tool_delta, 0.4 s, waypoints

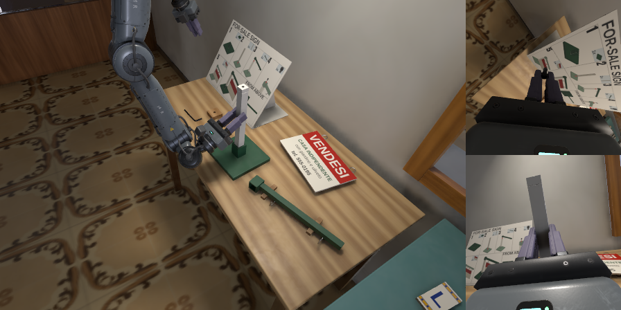R 37 583 715, 73 -43 53, 59 0 -81, 25. L -136 540 1207, 40 90 16, 89 -34 -30, 12. Base. Camera 790, 2 74 68, 100 -3 0

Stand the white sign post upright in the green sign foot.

R498501498500499500533 L500500500500500500488 B500500500
